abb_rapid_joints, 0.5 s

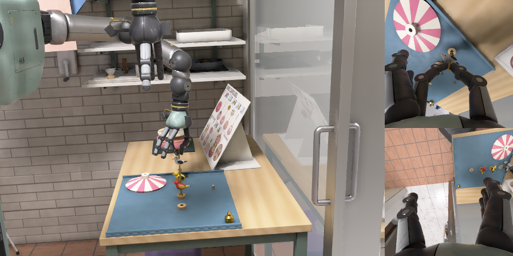R joints 138 30 -119 113 -72 36 77, 474 -153 443, 0 0 -100, 0 100 0, 126, tips 0 -75 145, 23 74 147, 0 74 147, -23 74 147. L joints 86 42 -110 90 -68 3 -3, 521 251 121, -9 -7 -99, 77 63 -11, 1, tips 0 10 145, 23 -82 143, 0 -8 146, -23 -83 143. Torso joints 874. Base. Camera 570 -1144 591, 0 96 -27, 100 -2 -4
T_ROB_R: MoveAbsJ [138.0,30.2,-119.3,112.6,-72.0,36.2,77.5], vmax, fine, tool0;
T_ROB_R: g_MoveTo 126.1;
T_ROB_R: Set_thumb [0.0,-75.3,145.1];
T_ROB_R: Set_index [23.0,73.7,146.7];
T_ROB_R: Set_middle [0.0,73.6,146.7];
T_ROB_R: Set_ring [-23.0,73.6,146.7];
T_ROB_L: MoveAbsJ [86.2,41.8,-109.6,89.9,-67.9,3.4,-3.0], vmax, fine, tool0;
T_ROB_L: g_MoveTo 0.9;
T_ROB_L: Set_thumb [0.0,10.4,144.6];
T_ROB_L: Set_index [23.0,-82.4,142.9];
T_ROB_L: Set_middle [0.0,-8.2,146.5];
T_ROB_L: Set_ring [-23.0,-82.7,142.6];
Set_torso [873.5];
Set_base [0.0,0.0,0.0];

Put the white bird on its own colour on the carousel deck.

T_ROB_L: MoveAbsJ [93.3,49.0,-112.9,88.0,-73.0,8.7,-30.5], vmax, fine, tool0;
T_ROB_L: g_MoveTo 0.0;
T_ROB_L: Set_thumb [0.0,3.9,141.5];
T_ROB_L: Set_index [23.0,-77.5,144.7];
T_ROB_L: Set_middle [0.0,2.6,141.5];
T_ROB_L: Set_ring [-23.0,-77.7,144.5];
Set_base [0.0,0.1,0.0];
